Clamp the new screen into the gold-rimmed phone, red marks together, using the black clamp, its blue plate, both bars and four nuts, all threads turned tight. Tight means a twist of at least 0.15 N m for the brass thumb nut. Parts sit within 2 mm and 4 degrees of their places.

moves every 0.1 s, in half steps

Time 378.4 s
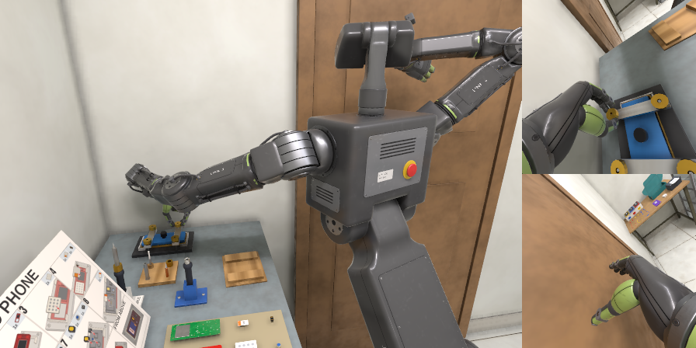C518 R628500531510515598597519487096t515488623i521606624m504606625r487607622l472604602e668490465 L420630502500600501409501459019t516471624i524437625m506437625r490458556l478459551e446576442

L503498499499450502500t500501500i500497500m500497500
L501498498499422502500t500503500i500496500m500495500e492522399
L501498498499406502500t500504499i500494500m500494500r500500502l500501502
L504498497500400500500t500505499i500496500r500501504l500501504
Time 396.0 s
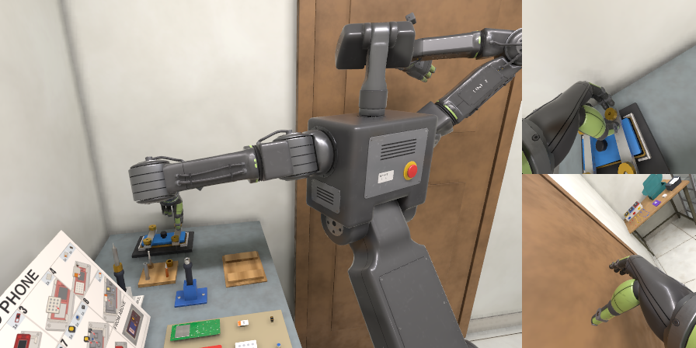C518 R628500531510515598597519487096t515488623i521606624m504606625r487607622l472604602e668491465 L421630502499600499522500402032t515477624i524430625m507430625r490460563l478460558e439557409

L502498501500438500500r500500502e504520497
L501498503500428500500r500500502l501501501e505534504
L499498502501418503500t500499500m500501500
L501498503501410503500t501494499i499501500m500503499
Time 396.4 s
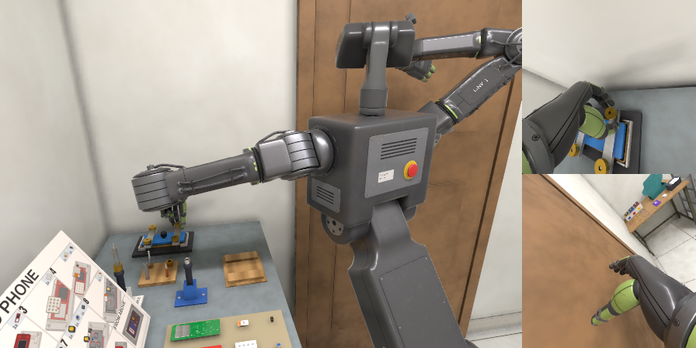C518 R628500530510515598597519487096t515488623i521606624m504606625r487607622l472604602e668491465 L422630502499600500574500433031t515477624i524430625m507430625r490460566l479461559e439562410

L501498503499406502500t500495500i500504500m500505500
L501498503500422500500t500496500i500510500m500505500
L502498501500446500500t500497500i500506500m500499500
L501500498497490501500t500496500i500499500
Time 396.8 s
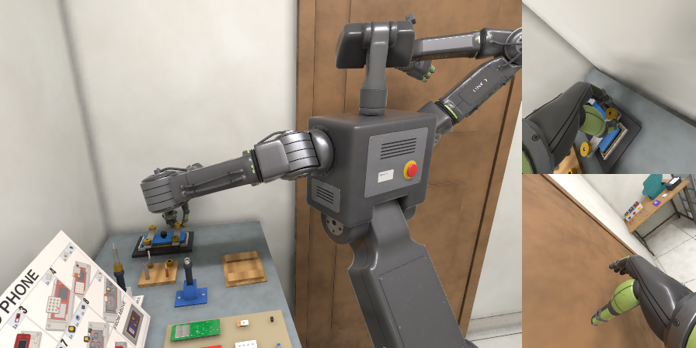C518 R628500531510515598597519487096t515488623i521606624m504606625r487607622l472604602e668491465 L421630503500600500597500475022t515471624i524435626m507432626r490460566l479461559e440567420

L501500498497532501500t500496500
L502498496500566500500t500499500
L501498498501586498500t500495498i499505499m500504499
L498498499500588500500t501489496i499508498m499507498r500500497l500500498
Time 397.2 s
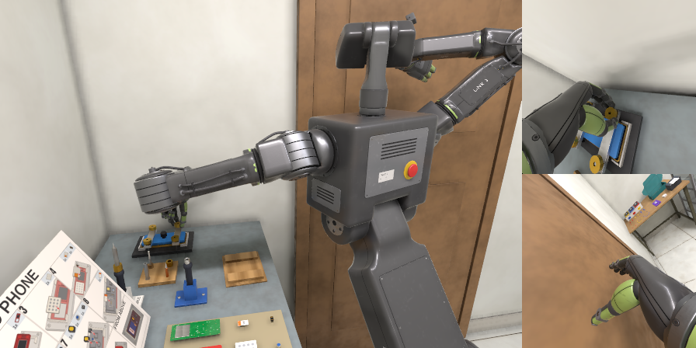C518 R629500530510515598597520487096t515488623i521606624m504606625r487607622l472604602e668491465 L422630502499600499573500431020t516468624i524434625m507432625r490460566l479461559e440564412

L500498500500582500500t501484495i499511498m499509497e499472469
L500498500501576498500i499509498r500500497l501500497
L500498500501568498500r500500497
L500498500500564500500t499485495l501499498
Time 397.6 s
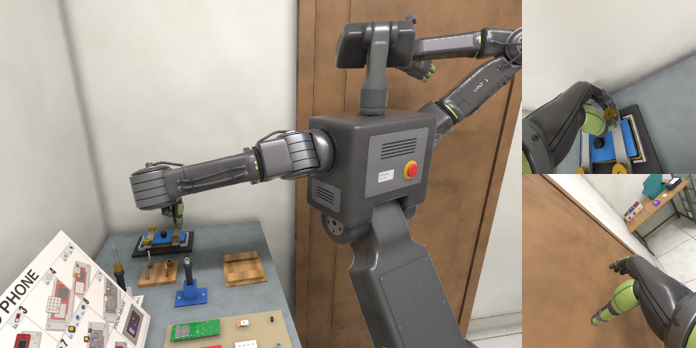C518 R629500531510515598597519487096t515488623i521606624m504606625r487607622l472604602e668491465 L422630502499600499527499404017t517467624i524437625m505434625r490460561l479461556e439560408

L499498502502562501500r500500497l500500498
L499498502502564501500l500500498
L500496504500564500500r500499497l500500498
L500496504501568498500
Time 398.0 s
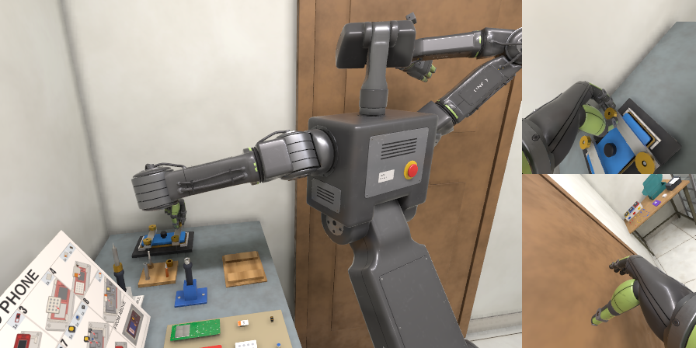C518 R629500530510515598597519487096t515488623i521606624m504606625r487607622l472604602e668491466 L421630502499600499480499402017t516468624i524437625m505434625r490459558l479460553e439561411

L500498504501580498500r500499498l500499498e503536554
L502498505501594498500
L502498505501600498500
L503496508500596500500r500499499l500499499
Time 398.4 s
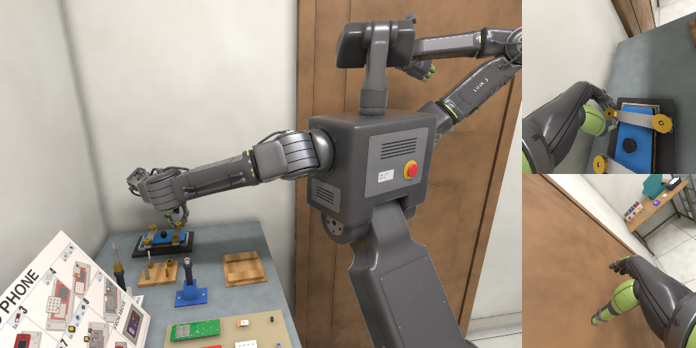C518 R628499530510515598597519487096t515488623i521606624m504606625r487607622l472604602e668490466 L420631502500600501423500436017t517468624i524437625m505434624r490459557l478459552e440568426

L506496507500578500500
L506496507500550500500t498489497i499505499m501504499
L506496505500506500500t499496499i500501500m500501500
L506496505499466502500t499501500i500498500m500498500r500501501l500501501
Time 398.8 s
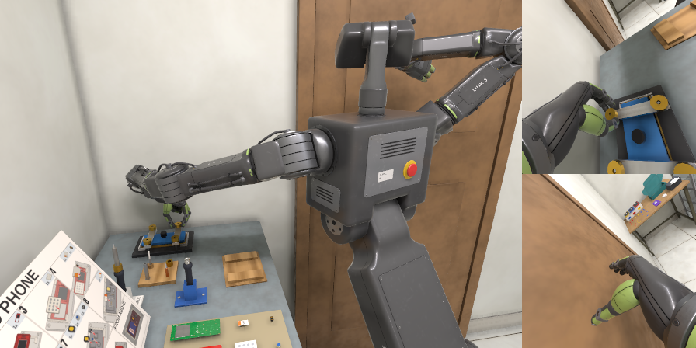C518 R628500531510515598597519487096t515488623i521606624m504606625r487607622l472604602e668490466 L420631502500600501411501454019t517470624i524437625m506435625r490458556l478459551e443569439

L505498504499432502500t499502500i500496500m499495500e483494413
L504498502500410500500t500502499i500495500m500494500
L504498497500402500500m500498500
L504496497500404500500
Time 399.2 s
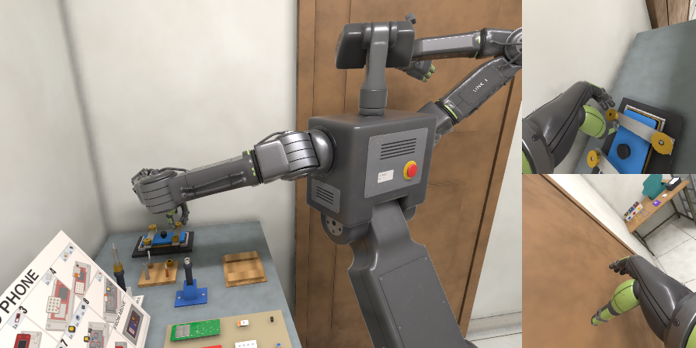C518 R628499531510515598597519487096t515488623i521606624m504606625r487607622l472604602e668491465 L421630502499600500457500410027t517474624i524432625m506430625r490459557l478460552e440567419

L504496500500418500500
L504498500500428500500t500501500i500499500r500500501
L502498501500432500500t499502501i500498500r500500502l501500502
L500498500500436500500t499503501m500499501r499499504l501502503
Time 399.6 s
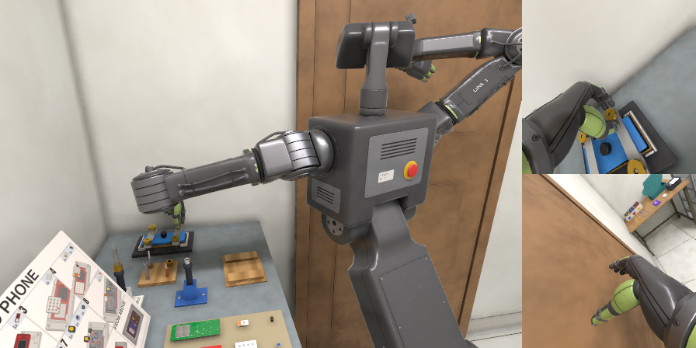C518 R629500531510515598597519487096t515488623i521606624m504606625r487607622l472604602e668491465 L421630502499600500504500400028t517474624i524431625m506431624r491459558l478460553e440562409

L502498501500438500500t499502501m501499501r499500504l501501505
L504500502500438500500t499501500e504516495
L502500501499430502500i499500500r500500502l500500503e508540502
L499498502499418502500t499498500i499501500m500501500r500501504l500500503e509550513
